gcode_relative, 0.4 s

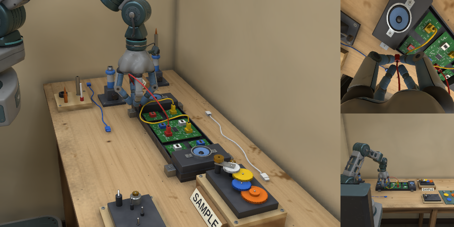R 505 -73 859, -3 -3 -100, -10 -99 3, 17, tips 0 -21 157, 21 0 157, 0 15 154, -15 0 155. Base. Camera 236 -1133 1359, 30 84 -45, 94 -33 3

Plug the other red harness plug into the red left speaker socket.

G91 G1 X22.0 Y-10.3 Z2.3 A-6.1 B6.5 C-27.4 S0.0
M100 (thumb) 0.0 4.7 -2.2
M100 (index) -7.3 0.0 -3.7
M100 (middle) 0.0 -6.3 -3.0
M100 (ring) 6.8 0.0 -3.5
